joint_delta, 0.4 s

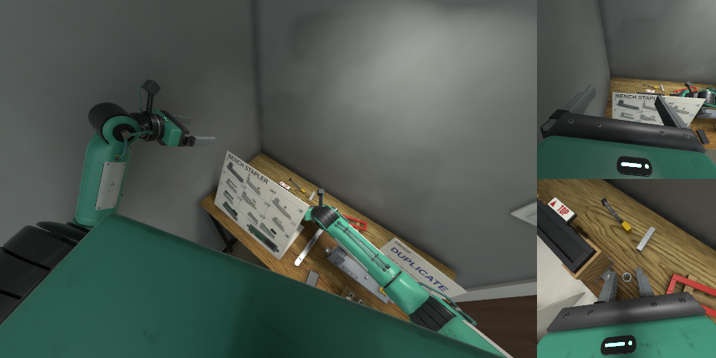R joints 26 19 -61 85 12 -48 -147, 588 -19 41, 54 30 -79, 49 -87 0, 34. L joints 1 41 25 137 -119 83 -4, 492 376 474, 77 -29 -57, -41 -91 -9, 110. Torso joints 894. Base. Camera 125 26 836, 57 19 -80, 32 -95 0

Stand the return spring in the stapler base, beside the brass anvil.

R497495497481495518502500 B500500500
